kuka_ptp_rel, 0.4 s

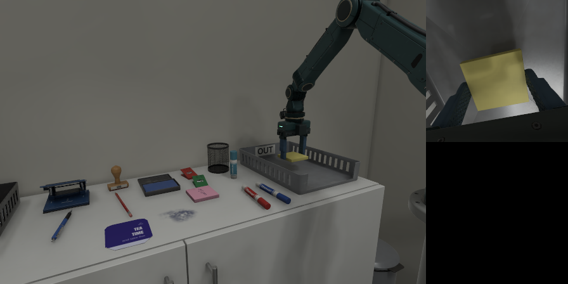R joints 55 49 85 0 46 -10, 311 -443 64, 0 0 -100, -70 -71 0, 75. Camera 262 501 328, 34 -91 -23, -94 -35 -3

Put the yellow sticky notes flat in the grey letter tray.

PTP_REL {A1 0.03, A2 2.91, A3 0.08, A4 -0.01, A5 -2.99, A6 -0.01}
GRIP(69.3)
